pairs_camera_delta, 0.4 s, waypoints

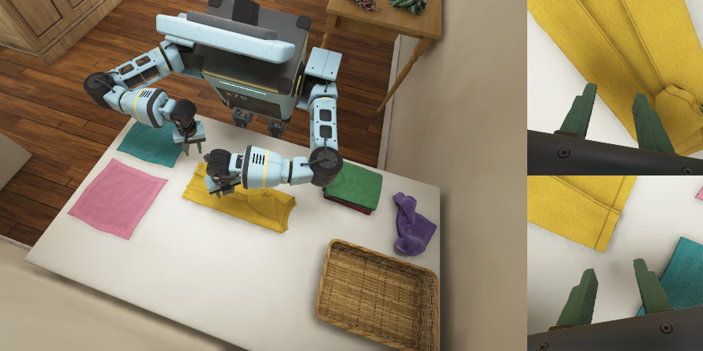R -283 -97 1021, -8 53 84, -95 22 -22, 40. L -142 62 935, -5 46 89, 92 -33 22, 40. Base. Camera 969, 5 -46 -88

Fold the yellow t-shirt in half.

R: position x=+15 y=+20 z=+6 rotation rx=-4.1 ry=+14.3 rz=+24.0 | L: position x=-102 y=-12 z=+17 rotation rx=-1.4 ry=+12.4 rz=+24.0
